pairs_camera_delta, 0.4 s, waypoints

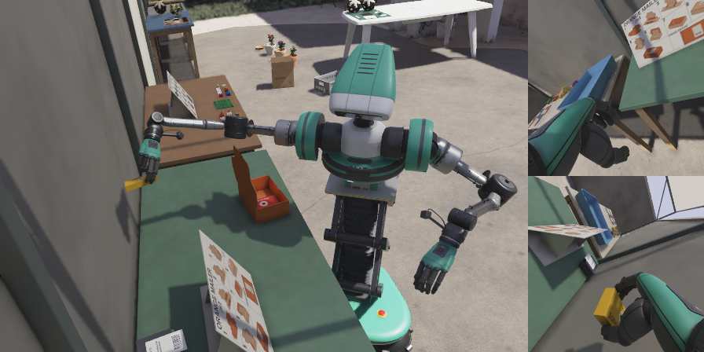R -421 5 1479, -30 94 14, 35 25 -90, 51, tips 16 12 124, 24 78 126, 7 77 125, -10 42 57, -22 41 53. L 487 323 1234, -9 91 41, 73 -22 64, 47, tips 15 -16 125, 21 -78 126, 4 -78 126, -13 -78 121, -28 -80 109. Base. Camera 1122, -8 -85 -53

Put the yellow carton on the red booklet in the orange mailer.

R: position x=-1 y=-5 z=+6 rotation rx=-0.5 ry=+0.1 rz=+0.0 grip=-15 thumb thumb_x=+0 thumb_y=+8 thumb_z=-1 index index_x=+0 index_y=-3 index_z=+0 middle middle_x=+0 middle_y=-4 middle_z=-1 ring ring_x=+0 ring_y=+0 ring_z=+0 little little_x=+0 little_y=+0 little_z=+0 | L: position x=-1 y=-7 z=+3 rotation rx=-0.4 ry=+0.1 rz=+0.0 grip=-1 thumb thumb_x=+0 thumb_y=+0 thumb_z=+0 index index_x=+0 index_y=-1 index_z=+0 middle middle_x=+0 middle_y=+0 middle_z=+0 | base forward=-58 left=-21 turn_left=-10.1
